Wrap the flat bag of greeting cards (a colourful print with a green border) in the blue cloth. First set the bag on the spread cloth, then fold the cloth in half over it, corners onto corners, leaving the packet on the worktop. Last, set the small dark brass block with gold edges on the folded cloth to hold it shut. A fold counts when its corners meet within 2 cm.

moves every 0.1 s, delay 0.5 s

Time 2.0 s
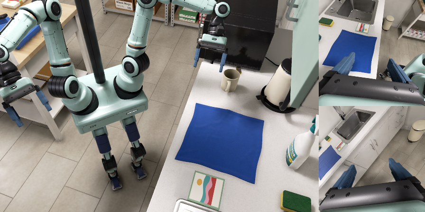C551 R395676384547568444415519452094e389636489 L551683446478569432405501532094e493632506

L512546424509511485500e524516443
R500500500 L504544417509512482500e515517436
L496541413507513480500e505518434
L487537411506514478500e495519434
L478532412504516477500e485519436
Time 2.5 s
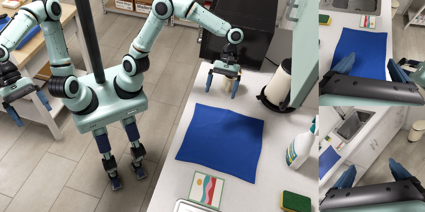C551 R395676384547568444415519452094e389636489 L562702421480580443410508542094e509638489

L470526414503516477500e477518439
L464520418501517477500e471517445
L460515424499516478500e467516452
L458510432498515480500e465515459
L459506442497514483500e466513467
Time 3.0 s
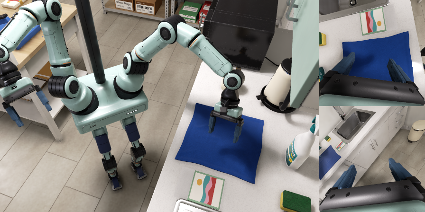C551 R395676384547568444414519452094e389637489 L559720382495590456426527562094e511646459

L462503452497512485500
L469502463497510488500
L477501474498507492500
L487500486498504496500
L494500494
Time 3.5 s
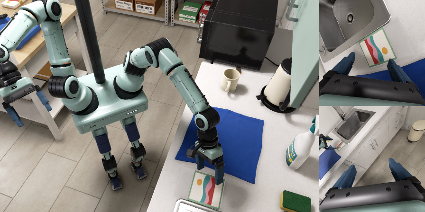C551 R395676384547568444415519452094e389636489 L542727349513588454456547577094e497654438

hold
L499500500500500500500
L500500500
hold
L500503500500500500460
